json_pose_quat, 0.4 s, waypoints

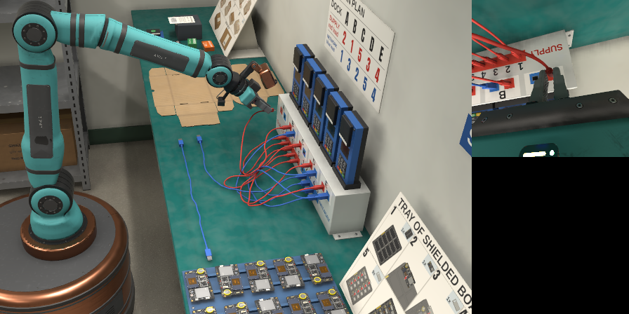R 793 -25 117, 75 0 -67, 1 100 0, 12. Base. Camera 306 -1656 1098, 19 80 -57, 98 -21 3
{"arm": {"position": [0.793, -0.025, 0.117], "rotation": [0.409, 0.003, 0.913, -0.001], "gripper": 0.012}, "base": [0.000, 0.000, 0.000]}

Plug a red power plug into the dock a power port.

{"arm": {"position": [0.796, -0.025, 0.112], "rotation": [0.408, -0.003, 0.913, 0.002], "gripper": 0.000}}
